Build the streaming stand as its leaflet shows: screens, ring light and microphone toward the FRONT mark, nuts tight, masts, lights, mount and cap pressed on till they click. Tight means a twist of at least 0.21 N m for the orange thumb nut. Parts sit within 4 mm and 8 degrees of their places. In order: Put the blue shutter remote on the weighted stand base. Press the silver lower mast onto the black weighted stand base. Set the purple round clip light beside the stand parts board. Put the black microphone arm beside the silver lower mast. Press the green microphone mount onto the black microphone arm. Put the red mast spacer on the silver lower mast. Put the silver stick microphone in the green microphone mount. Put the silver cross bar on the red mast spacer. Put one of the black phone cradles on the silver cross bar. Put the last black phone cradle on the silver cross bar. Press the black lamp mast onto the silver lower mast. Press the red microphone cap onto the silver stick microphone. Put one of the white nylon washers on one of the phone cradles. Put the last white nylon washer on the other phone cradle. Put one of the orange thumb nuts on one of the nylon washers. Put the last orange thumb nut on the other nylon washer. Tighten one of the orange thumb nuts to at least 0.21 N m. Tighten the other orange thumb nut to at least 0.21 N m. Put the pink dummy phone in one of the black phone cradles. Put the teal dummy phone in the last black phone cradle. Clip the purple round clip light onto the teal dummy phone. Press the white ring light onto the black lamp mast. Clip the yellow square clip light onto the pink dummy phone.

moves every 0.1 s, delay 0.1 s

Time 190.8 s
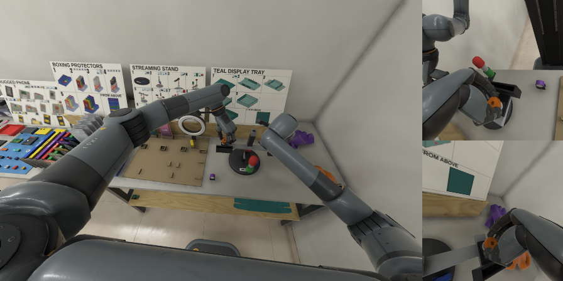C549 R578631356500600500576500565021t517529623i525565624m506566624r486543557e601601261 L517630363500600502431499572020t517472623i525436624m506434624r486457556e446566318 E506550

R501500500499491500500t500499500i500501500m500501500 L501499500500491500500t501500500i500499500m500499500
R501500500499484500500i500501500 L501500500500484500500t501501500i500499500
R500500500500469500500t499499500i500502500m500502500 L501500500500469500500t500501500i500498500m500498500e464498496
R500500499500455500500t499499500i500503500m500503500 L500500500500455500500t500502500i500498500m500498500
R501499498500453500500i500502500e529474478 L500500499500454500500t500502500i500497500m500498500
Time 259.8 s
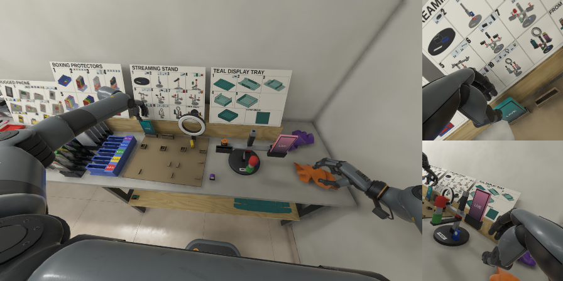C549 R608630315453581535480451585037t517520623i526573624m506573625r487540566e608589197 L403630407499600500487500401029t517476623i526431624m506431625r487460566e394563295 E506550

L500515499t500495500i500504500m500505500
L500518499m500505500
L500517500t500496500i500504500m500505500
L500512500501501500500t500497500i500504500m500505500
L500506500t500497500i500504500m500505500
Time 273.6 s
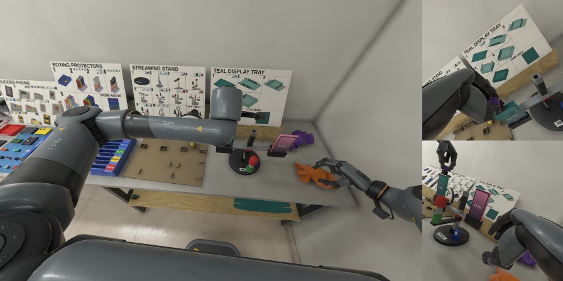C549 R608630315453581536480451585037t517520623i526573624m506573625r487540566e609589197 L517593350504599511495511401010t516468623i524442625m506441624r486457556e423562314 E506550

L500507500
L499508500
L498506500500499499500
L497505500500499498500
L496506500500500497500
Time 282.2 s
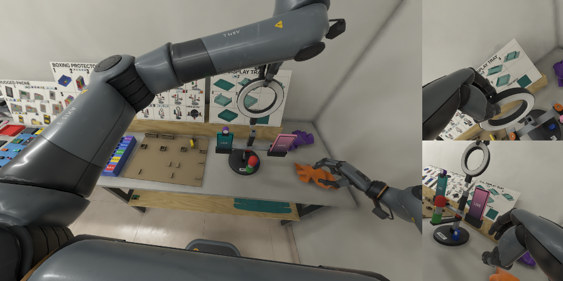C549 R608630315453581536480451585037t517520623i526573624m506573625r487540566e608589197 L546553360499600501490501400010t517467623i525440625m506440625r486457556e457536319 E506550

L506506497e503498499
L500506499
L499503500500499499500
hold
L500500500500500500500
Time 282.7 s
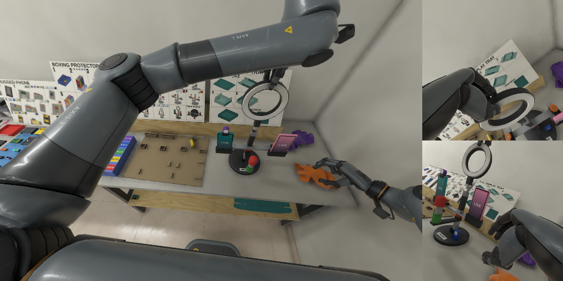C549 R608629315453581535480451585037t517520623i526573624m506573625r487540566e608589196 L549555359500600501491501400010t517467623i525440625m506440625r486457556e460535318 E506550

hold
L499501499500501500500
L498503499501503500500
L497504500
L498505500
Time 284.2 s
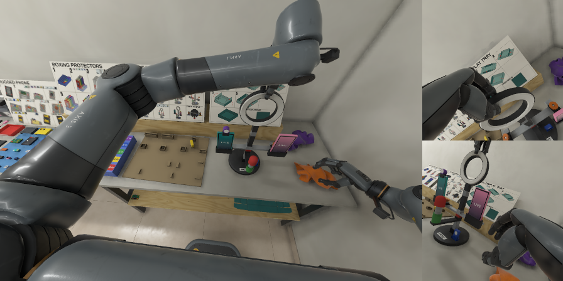C549 R608630315453581535480451585037t517520623i526573624m506573625r487540566e608589197 L549564359500600502488502401010t517467624i525440625m506440625r486457556e457540319 E506550

hold
hold
Lt504474489i499515494
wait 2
Lt504472489i499516494m500514494
hold
Lt504471488i499517493m500514493
hold
Lt502485495i499508497m500507497
L499503500t501500500i500500501m500500501
Lt500501500i500499500m500499500
L500502500t500502500i500499500m500499500
Li500498499m500498499
L499500499t500502500i500498500m500498500
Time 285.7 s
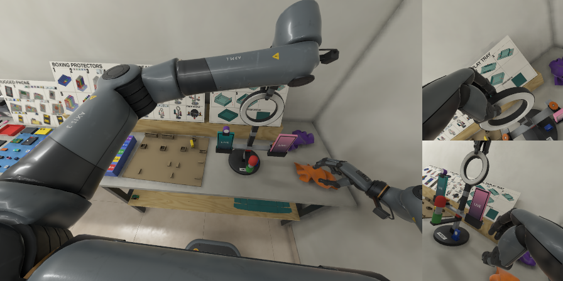C549 R608629315453581536480451585037t517520623i526573624m506573625r487540566e608589197 L549564359500600502488502401014t517469624i525437625m506438625r486457556e457541319 E506550

L499495499t500508500i501492500m500491500r500501504
L500488500t500511500i501490500m500489500r500501505
L498480500500501500500m500492500r500501505
L495471501501503500500i500496500r500501505
L484478505500507500500r500501505
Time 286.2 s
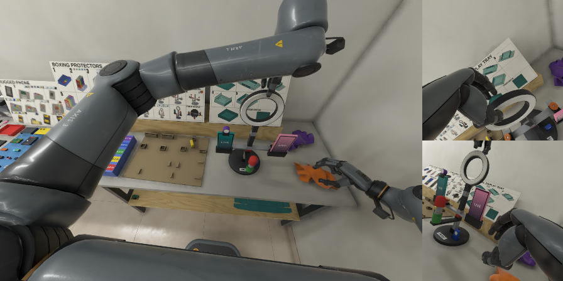C549 R608629315453581535480451585037t517520623i526573624m506573625r487540566e608589197 L548558359500600502487502401035t517479624i526427625m506427625r487459561e457539319 E506550

L467501511500514500500r500501504e461508504
L456523515500519500500t499500500e444519502
L453536516499519500500r500500501
L455540514499519500500r500500501
L459540513499519500500
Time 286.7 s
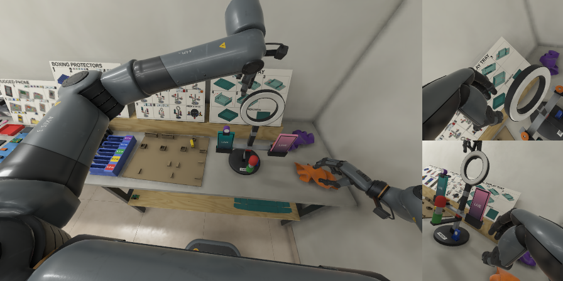C549 R608629315453581536480451585037t517520623i526573624m506573625r487540566e609589196 L529565366500600502459502409036t517480624i526427625m506427625r487460566e437544319 E506550

L459542513499519500500
L458542513500519500500
L457542513500519500500
L456542514500518501500e470511482
L457542515500518501500
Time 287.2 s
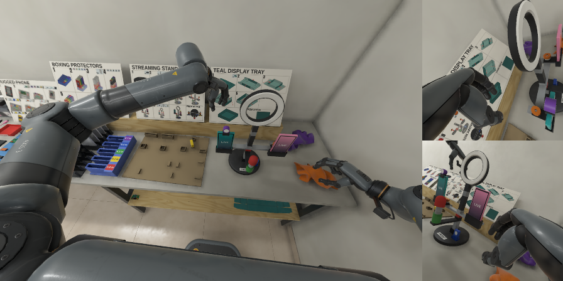C549 R608629315453581536480451585037t517520623i526573624m506573625r487540566e609589197 L505588374500600502428501430036t516480624i526427625m506427625r487460567e413557311 E506550

L458542514499519500500
L458542514499519500500
L458542514500519501500
L461545513501517501500
L467549511501515500500
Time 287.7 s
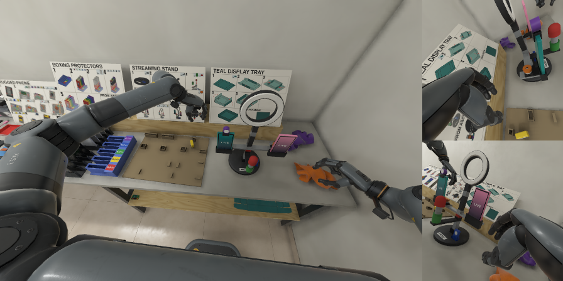C549 R608630315453581536480451585037t517520623i526573624m506573625r487540566e608589197 L482612382500600501409500460036t516480624i526427625m506427625r487460567e403564304 E506550

L475552508500511500500
L485554504500507501500
L492551502500504501500
L497545501e512515501
L500538500
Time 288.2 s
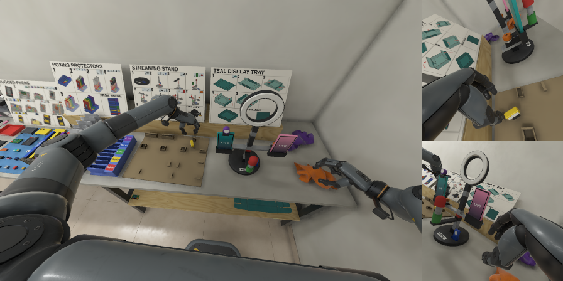C549 R608630315453581535480451585037t517520623i526573624m506573625r487540566e608589197 L472641385500600501403500474036t516480624i526427625m506427625r487460567e408575303 E506550

L500530499
L500523499501500500500
L500516500
L500509500
L500503500
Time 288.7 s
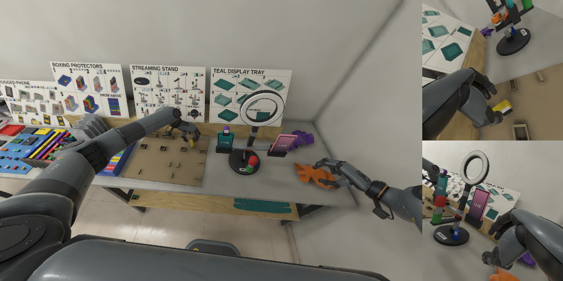C549 R608630315453581535480451585037t517520623i526573624m506573625r487540566e608589197 L472655385500600501403500474036t516480624i526427625m506427625r487460567e413581303 E506550

hold
hold
L499507501t500497500i500504500m500503500
L499514501t500495500i499506500m500506500
L500517500t500495500i499506500
L500515500t500495500i499506500m500506500
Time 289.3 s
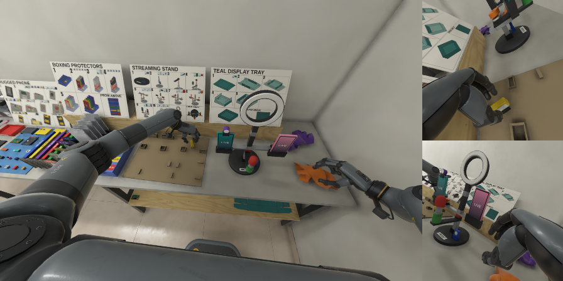C549 R608630315453581536480451585037t517520623i526573624m506573625r487540566e608589197 L472658386500600502403500474031t516478624i526430625m506430625r487460567e415583303 E506550

L500510500t500496500i499506500m500506500
L500505500t500496500i499506500m500506500
L500502500t500496500i499506500m500506500
L500501500t500495500i499507500m500506500
Lt500495500i499507500m500506500
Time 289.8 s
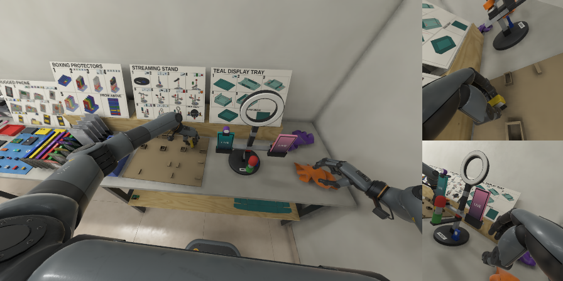C549 R608630315453581536480451585037t517520623i526573624m506573625r487540566e608589197 L472663386500600502403500474016t517471624i525439625m506439625r487460567e418585304 E506550

Lt501493498i500505498m500504498
Lt503478492i499511495m500510494r500500498
Lt505464484i499517492m500515491r500500497
Lt505462481i498519491m500517490
Lt505462482i498521491m500518490r500500497
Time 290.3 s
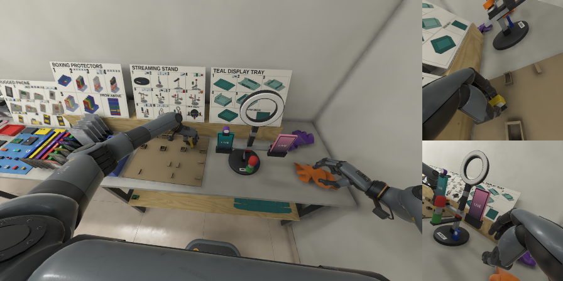C549 R608630315453581535480451585037t517520623i526573624m506573625r487540566e608589197 L472663386499600502403500474010t517469623i524442625m506442624r487460565e418585303 E506550

L500498500m500519490r500500497
L500493500
L500485500i498521490r500500497
L500475500
L499465500e484483500
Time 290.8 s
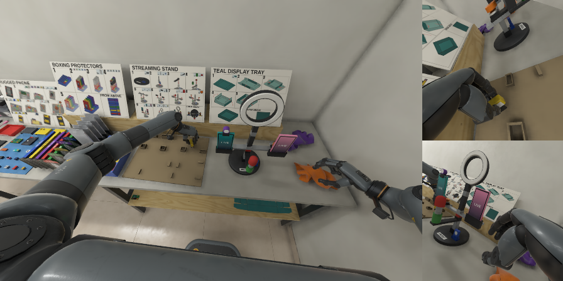C549 R608630315453581535480451585037t517520623i526573624m506573625r487540566e608589197 L472660386500600502403500474009t516468623i524442625m506442625r487460561e416584303 E506550

L500455500r500499497e482478501
L500447500
L500442500
L500439500
L500439500r500498499
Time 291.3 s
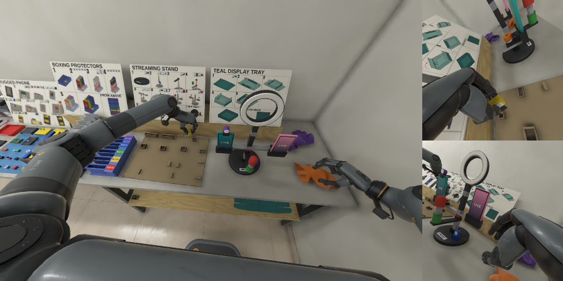C549 R608630315453581535480451585037t517520623i526573624m506573625r487540566e608589197 L472634386499600502403500474009t516468623i524442625m506442625r487459557e407573303 E506550

L500440500e493474503
L502440499e494474502
L506441494499498500500e494475501
L515448483499494500500
L525456472500491500500
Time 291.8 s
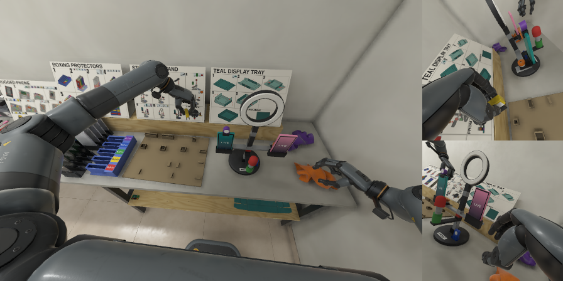C549 R608630315453581535480451585037t517520623i526573624m506573625r487540566e608589197 L473601384499600502404500473009t516468623i524442625m506442625r486457556e402559304 E506550

L532470463500489500500
L537482457500487499500
L539488455499486499500
L539489455499485499500
L540489454500485499500
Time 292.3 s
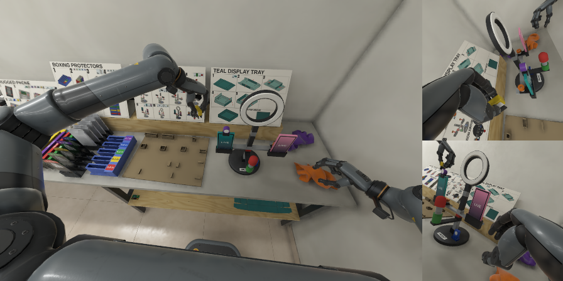C549 R608630315453581536480451585037t517520623i526573624m506573625r487540566e608589197 L490585364499600502412501452009t516468623i524442625m506442625r486457556e397552300 E506550

L540490454500486499500
L541489457499485499500
L543488460499485499500
L549488470500484499500
L555487481500482499500t507463482e560491531
